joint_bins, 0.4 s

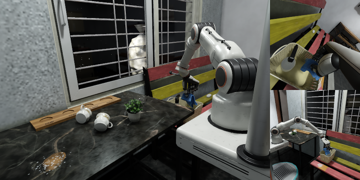R joints 39 59 71 -62 41 78, 606 -553 231, 1 -1 -100, 4 -100 1, 6, tips 23 55 174, 33 83 178, 9 82 177, -14 61 80, -31 59 72. Torso joints 435. Base. Camera -154 637 716, 74 -60 -29, -64 -76 -6

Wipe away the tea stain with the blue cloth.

122 78 154 150 138 86 0 128 129 128 128 127 128 128 127 128 128 128 128 128 128 128 128 128 128 128
